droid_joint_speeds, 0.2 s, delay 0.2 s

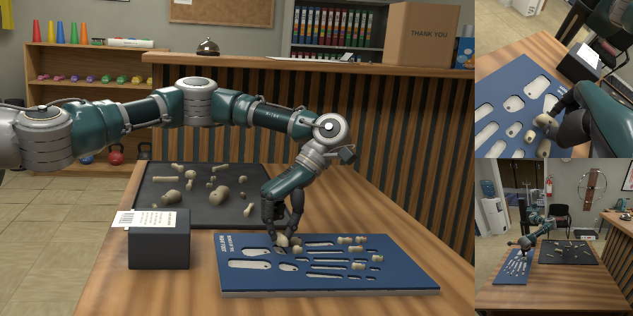R joints 105 51 87 78 -132 -107 134, 24 -605 49, -11 0 -99, -12 99 2, 5, tips 15 32 124, 16 59 126, 7 45 67, -10 41 59, -21 40 53. Torso joints 501. Base. Camera -770 -388 413, 96 -15 -26, -14 -99 6

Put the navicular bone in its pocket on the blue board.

[-0.04, 0.01, 0.07, 0.00, 0.02, 0.04, 0.02, 1.00, 0.000, 0.000, 0.000, 0.000, 0.000, 0.000, 0.000, 0.000, 0.000, 0.000, 0.000, 0.000, 0.000, 0.000, 0.000, 0.000, 0.000, 0.000, 0.00]
